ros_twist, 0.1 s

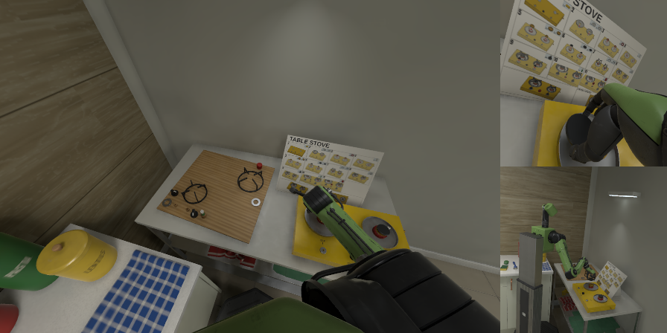R 373 -387 979, 0 -1 -100, 46 -89 1, 35, tips 15 14 124, 16 83 126, 6 45 63, -10 43 56. Base. Head -18 48. Camera 125 -25 1614, 64 -21 -74, -31 -95 0

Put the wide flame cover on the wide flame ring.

twist: {linear: {x: 0.000, y: 0.000, z: 0.000}, angular: {x: 0.00, y: 0.00, z: 0.00}}
gripper: {position: 0.020}
thumb: {thumb_x: 0.000, thumb_y: 0.000, thumb_z: 0.000}
index: {index_x: 0.000, index_y: 0.000, index_z: 0.000}
middle: {middle_x: 0.000, middle_y: 0.000, middle_z: 0.000}
ring: {ring_x: 0.000, ring_y: 0.000, ring_z: 0.000}
cmd_vel: {linear: {x: 0.000, y: 0.000}, angular: {z: -0.36}}
head: {pan: 0.00, tilt: 0.00}
